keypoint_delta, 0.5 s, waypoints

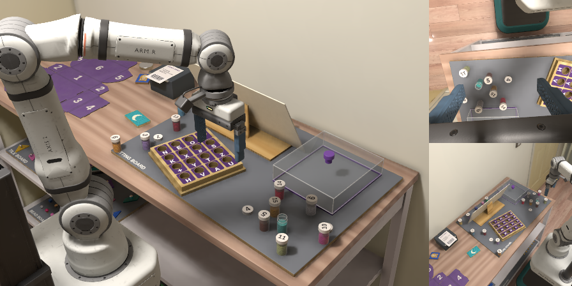R -25 702 972, 0 100 0, -72 0 69, 101. Base. Camera 996, -3 58 81, 100 5 0

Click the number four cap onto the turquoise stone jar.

R548667572445499542550499459 B500500500
